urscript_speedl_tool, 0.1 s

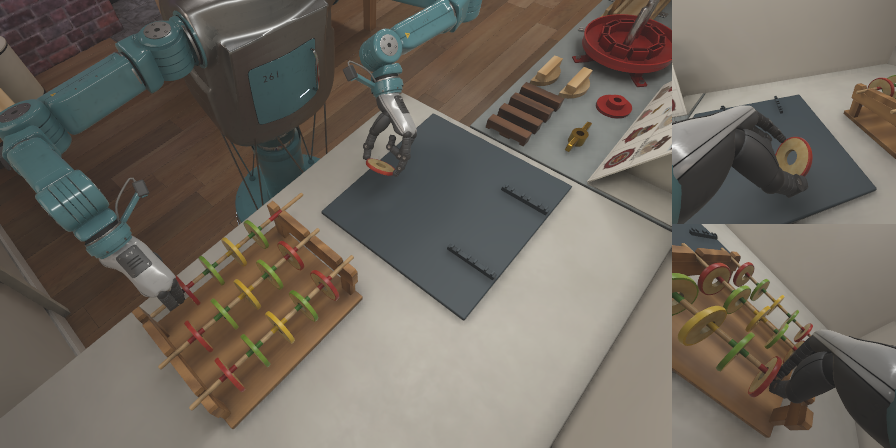R -320 637 292, 0 100 0, 71 0 -71, 0, tips 16 36 125, 17 54 126, 6 45 67. L 53 652 590, -39 81 -44, -77 -3 63, 40, tips 15 -9 124, 15 -84 125, 7 -44 67. Base. Camera 742, -6 83 56, 100 7 0

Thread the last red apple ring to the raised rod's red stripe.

speedl(in_tool([0.000, 0.000, 0.000, 0.00, 0.00, 0.00]), a=5) # right
rq_move(254) # right
set_thumb([0.000, 0.000, 0.000]) # right
set_index([0.000, 0.000, 0.000]) # right
set_middle([0.000, 0.000, 0.000]) # right
speedl(in_tool([0.194, 0.126, 0.134, -0.08, 0.89, 0.13]), a=5) # left
rq_move(188) # left
set_thumb([0.000, 0.000, 0.000]) # left
set_index([0.000, 0.000, 0.000]) # left
set_middle([0.000, 0.000, 0.000]) # left
set_base([0.000, 0.000, 0.00])
